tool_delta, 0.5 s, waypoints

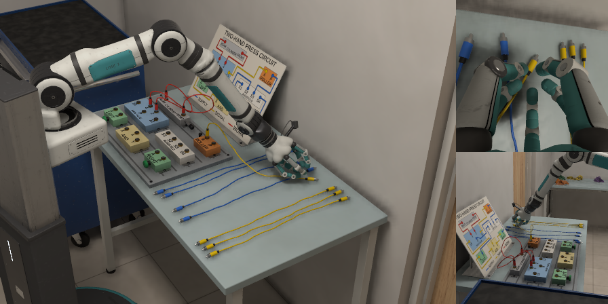R 251 1300 1857, 70 71 -4, -27 21 -94, 29, tips 0 -22 147, 21 -7 147, 13 18 146, -13 19 146, -22 -7 147. Base. Camera 1346, 0 55 83, 100 0 0

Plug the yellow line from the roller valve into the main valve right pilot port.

R497502531503499497500t500500500i500500500m500500500r500500500l500500500 B500500500
